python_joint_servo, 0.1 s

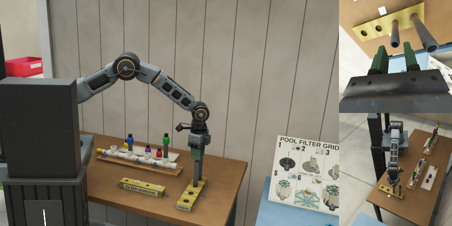R joints 91 51 77 0 52 29, 48 -556 177, 0 -1 -100, 86 -50 0, 34. Torso joints 590. Base. Camera -1204 -368 774, 95 -5 -31, -4 -100 3
arm.servo_j([1.591, 0.893, 1.336, -0.004, 0.904, 0.509])
arm.gripper.move(0.034)
torso.move(0.590)
base.move(0.000, 0.000, 0.000)

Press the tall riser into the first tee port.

arm.servo_j([1.592, 0.900, 1.337, -0.004, 0.897, 0.509])
